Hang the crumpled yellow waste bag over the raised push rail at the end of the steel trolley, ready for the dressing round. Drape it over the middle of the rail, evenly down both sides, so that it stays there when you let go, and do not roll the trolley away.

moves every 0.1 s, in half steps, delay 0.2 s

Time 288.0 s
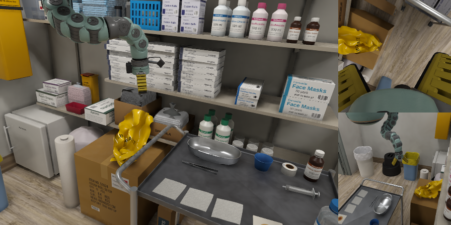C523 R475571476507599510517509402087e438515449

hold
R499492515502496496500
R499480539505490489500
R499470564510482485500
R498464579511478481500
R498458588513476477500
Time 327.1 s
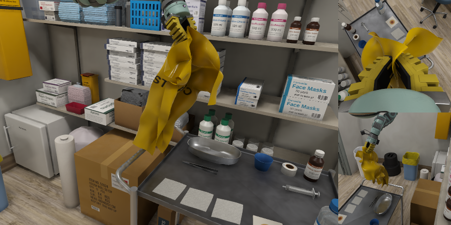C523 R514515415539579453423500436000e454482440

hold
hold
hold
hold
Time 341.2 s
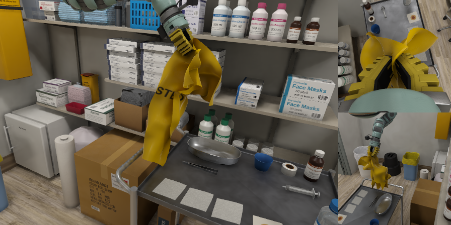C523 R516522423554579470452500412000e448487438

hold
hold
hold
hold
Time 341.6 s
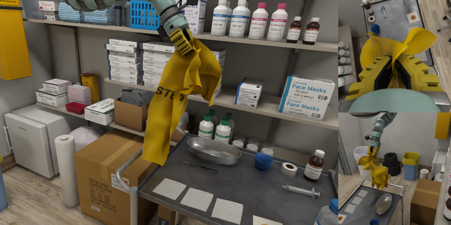C523 R516522423554579470452500412000e448487438

hold
R495500491500504500500
R491502482500510500500
R485502475500514500500
R483500474500514500500
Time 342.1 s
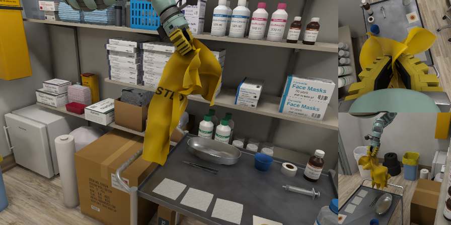C523 R516523421553579469449500414000e448487437

R484500473500516500500
R484502473500516500500
R485502475500516500500
R485500475498514499500
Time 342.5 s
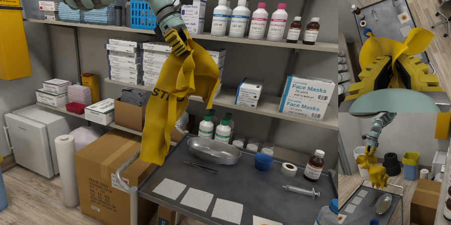C523 R512523416549579463440500420000e446487436

R487500476498514499500
R486500478500512500500
R489502481500512500500
R491504482500512500500
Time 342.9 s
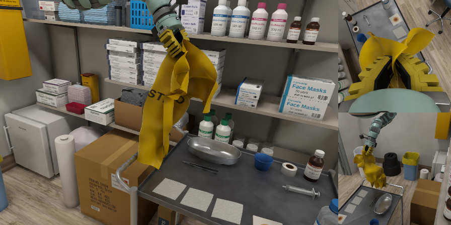C523 R509523411545579458432500426000e445487434

R493508486500508500500
R493510488500506500500
R495514491
R499516493
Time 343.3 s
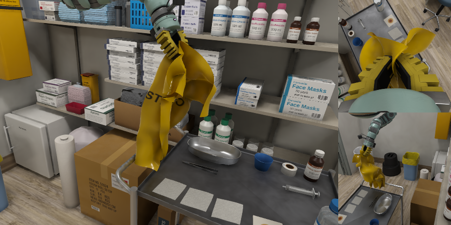C523 R507524407543579455428500431000e445487434

R498516495
R497514496
hold
hold
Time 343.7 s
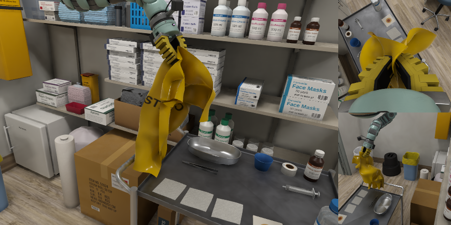C523 R507527406542579455427500431000e444489434

hold
hold
hold
hold
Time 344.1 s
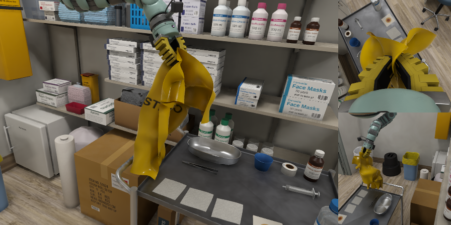C523 R507528406542579455427500431000e444489434

hold
hold
hold
hold
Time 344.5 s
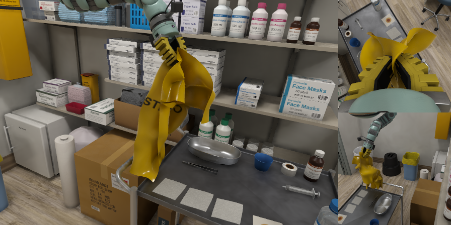C523 R507528406542579455427500431000e444489434

hold
hold
hold
hold
hold
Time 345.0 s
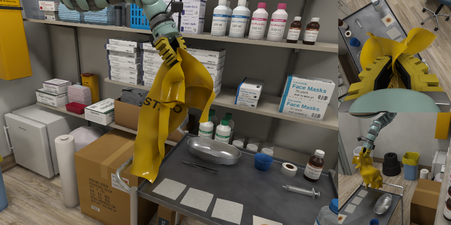C523 R507528406542579455427500431000e444489434

hold
hold
hold
hold
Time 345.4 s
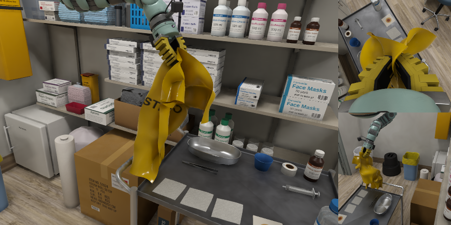C523 R507528406542579455427500431000e444489434

hold
hold
hold
hold
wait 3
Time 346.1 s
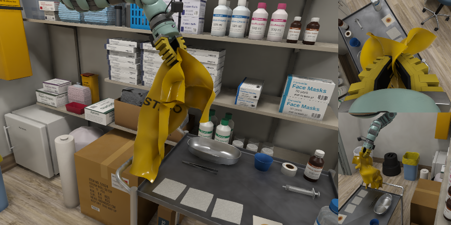C523 R507528406542579455427500431000e444489434

hold
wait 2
R505502509
R509504518
R514504527
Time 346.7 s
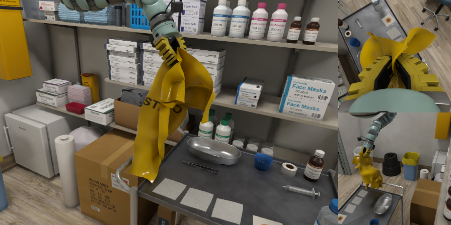C523 R507528406542579455427500431000e445489435

R513504528500500500500
R515504534
R513506533
R513508533
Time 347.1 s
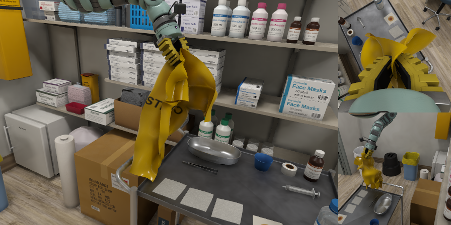C523 R510529412543579455427500431000e447490438

R514510531
R514510531
R514510531
R512510530
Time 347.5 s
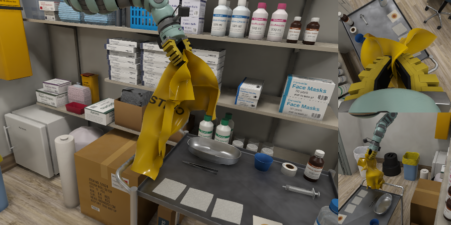C523 R513530419543579455428500431000e450491443

R512510530
R512512530
R514512531
R513510528
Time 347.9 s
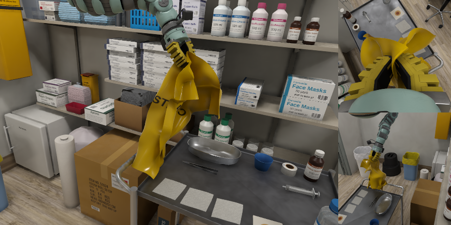C523 R516532425542579455427500431000e453492448

R511508523
R505504513
hold
hold
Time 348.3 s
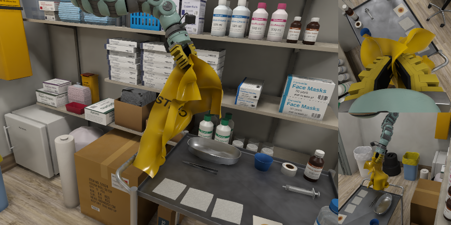C523 R518535430542579455427500431000e455493452

hold
hold
hold
hold
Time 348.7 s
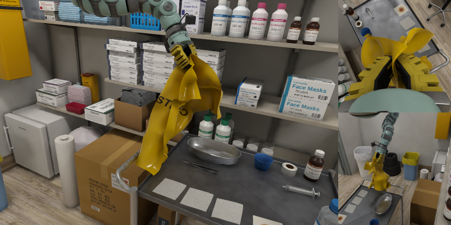C523 R518534430543579455427500431000e455493452

hold
hold
hold
hold
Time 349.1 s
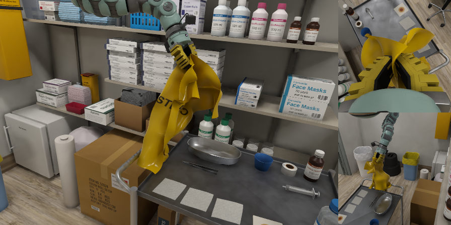C523 R518534430543579455427500431000e455493452

hold
hold
hold
hold
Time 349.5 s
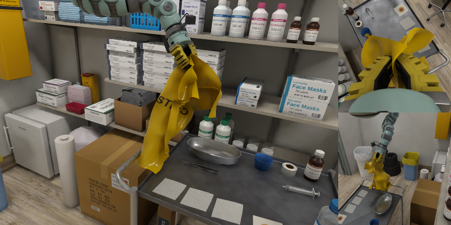C523 R518534430543579455427500431000e455493452

hold
hold
hold
hold
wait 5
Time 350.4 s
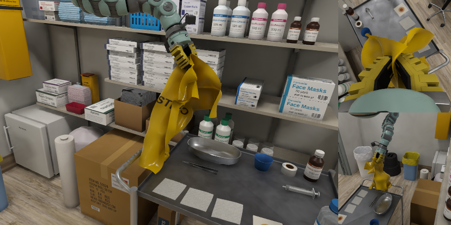C523 R518534430543579455427500431000e455493452

hold
hold
hold
hold
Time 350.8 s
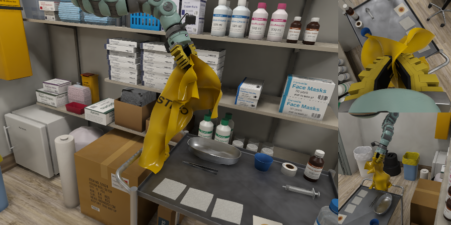C523 R518534430543579455427500431000e455493452

hold
hold
R499504502502502501500
R496510503502504501500
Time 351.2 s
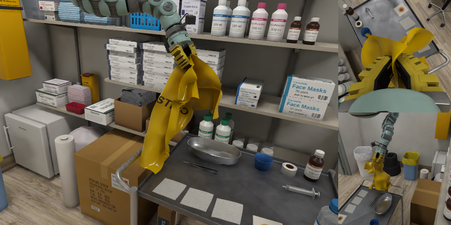C523 R518534430543579455427500431000e455493452

R495514506500506500500
R492516507500508500500
R493514510500510500500
R492514507500510500500
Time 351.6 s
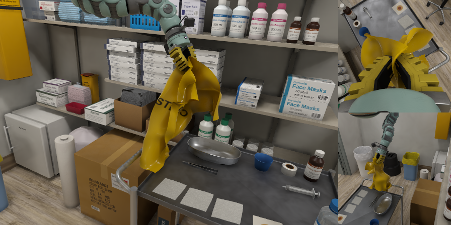C523 R517537431540579454425500434000e455494454

R494514508500508500500
R493516506500508500500
R495514506500508500500
R493512506500506500500
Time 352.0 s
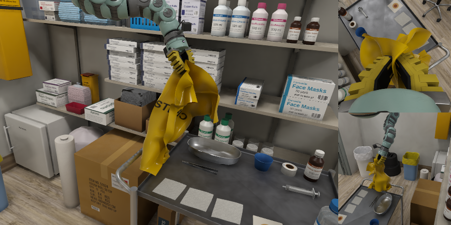C523 R516540433538579451421500439000e456495456

R496506503500504500500
hold
hold
hold
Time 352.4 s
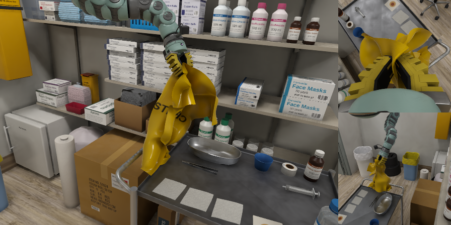C523 R515542433536579450419500442000e456496458

hold
hold
hold
hold
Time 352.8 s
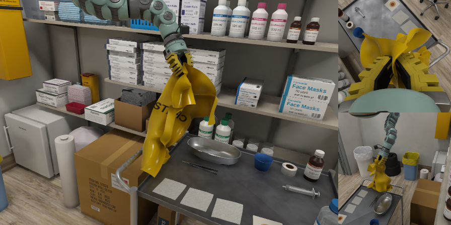C523 R515542433536579450419500442000e456496458

hold
hold
hold
hold
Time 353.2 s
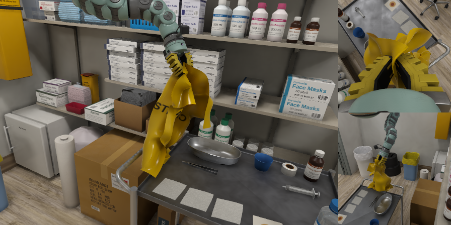C523 R515542433536579450419500442000e456496458

hold
hold
hold
hold
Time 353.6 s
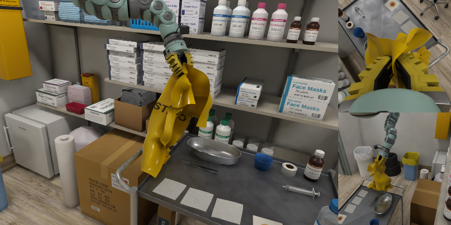C523 R515542433536579450419500442000e456496458

hold
hold
hold
hold
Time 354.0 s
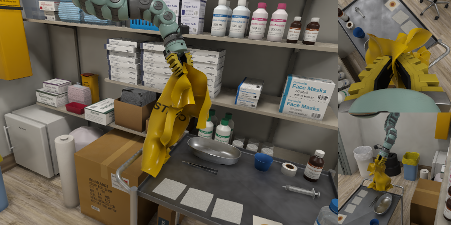C523 R515542433536579450419500442000e456496458

hold
hold
hold
hold
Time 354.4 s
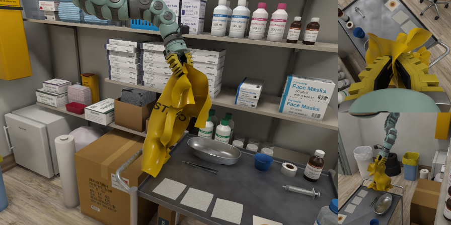C523 R515542433536579450419500442000e456496458

hold
hold
hold
hold
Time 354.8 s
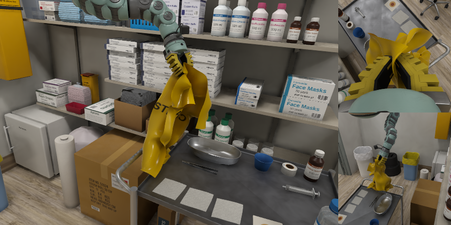C523 R515542433536579450419500442000e456496458

hold
hold
hold
hold
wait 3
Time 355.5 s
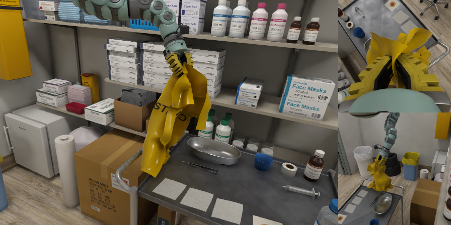C523 R515542433536579450419500442000e456496458

hold
hold
hold
hold
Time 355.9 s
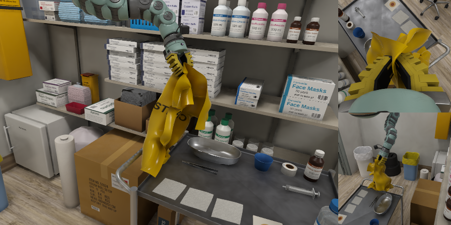C523 R515542433536579450419500442000e456496458

hold
hold
hold
R502500501500506500500
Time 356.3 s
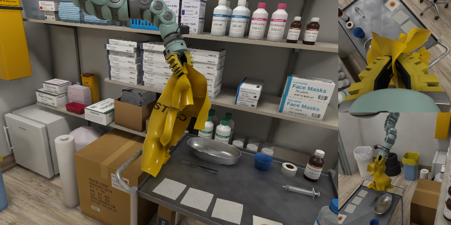C523 R515542433536579450419500442000e456496458

R503498504500512500500
R506498507500518500500
R505498509500520500500
R506498507499522502500
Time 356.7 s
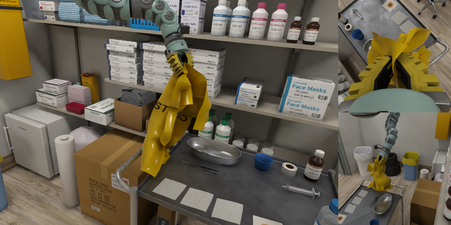C523 R516541434532579448414501448000e458495461

R506496507500522500500e528486533
R505496509500522500500e528484533
R506496507500520500500
R506496507499520502500
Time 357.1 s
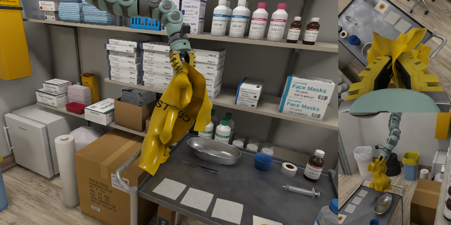C523 R517541435523579443407501462000e465491468

R506494507500520500500
R506492512500520500500
R508488511500516500500
R511484514500512500500
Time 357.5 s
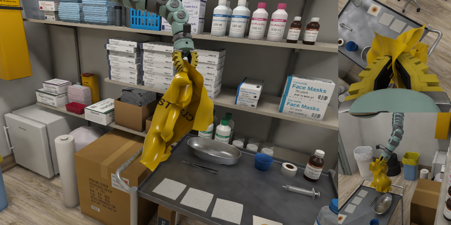C523 R518540436514579441403500477000e473484475

R508484511497512501500
R508486511500510500500
R509486509500508500500
R505494504500506500500
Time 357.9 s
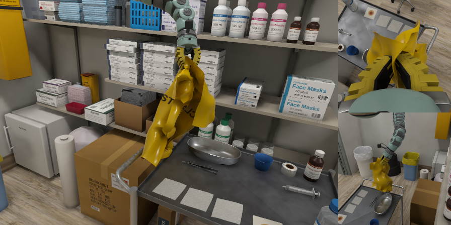C523 R520537439510579439401500485000e478479477

R502496501
hold
hold
hold
